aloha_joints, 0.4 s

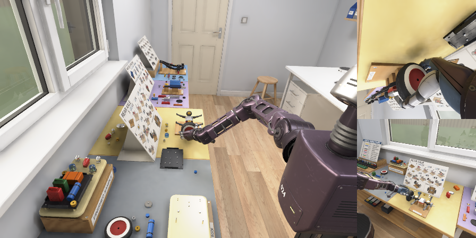R joints 8 82 -46 93 -1 -60 -8, 370 -629 71, 4 -100 -1, 71 4 -71, 81, tips 12 -7 104, 18 95 100, 4 95 102, -11 90 102, -24 89 85. Torso joints 614. Base. Camera 410 393 734, 2 -86 -50, -100 -5 3
[0.139, 1.439, -0.811, 1.626, -0.024, -1.043, -0.147, 1.00, 0.012, -0.007, 0.104, 0.018, 0.095, 0.100, 0.004, 0.095, 0.102, -0.011, 0.090, 0.102, -0.024, 0.089, 0.085, 0.614, 0.000, 0.000, 0.000]

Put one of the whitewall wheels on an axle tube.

[0.141, 1.440, -0.808, 1.584, -0.021, -0.999, -0.150, 0.92, 0.012, 0.010, 0.107, 0.018, 0.086, 0.103, 0.003, 0.088, 0.104, -0.010, 0.086, 0.103, -0.024, 0.089, 0.085, 0.614, 0.000, 0.000, 0.000]
